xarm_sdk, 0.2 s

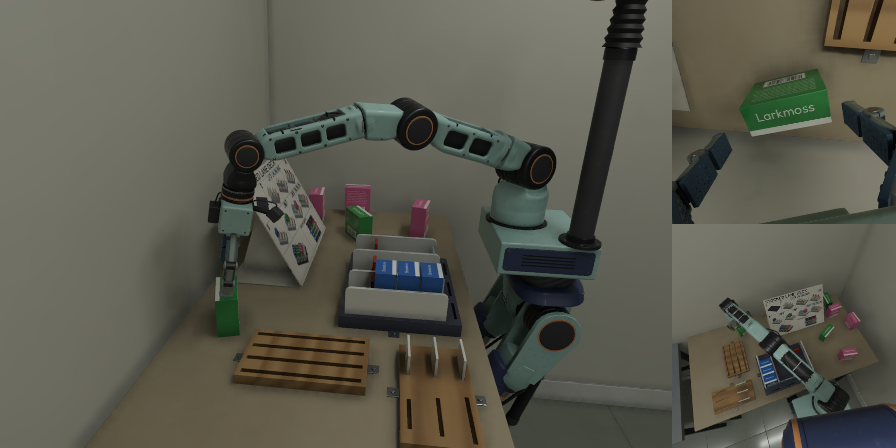R 694 318 101, 20 -5 -98, -31 94 -11, 129. Base. Camera 365 1211 570, 10 -93 -35, -99 -11 2
arm.set_servo_cartesian([694.0, 317.8, 101.0, -173.7, 10.0, -160.5])
arm.set_gripper_position(796)
base.move(0.0, 0.0, 0.0)

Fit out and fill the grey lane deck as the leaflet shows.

arm.set_servo_cartesian([694.0, 318.8, 81.0, -173.7, 10.1, -161.0])
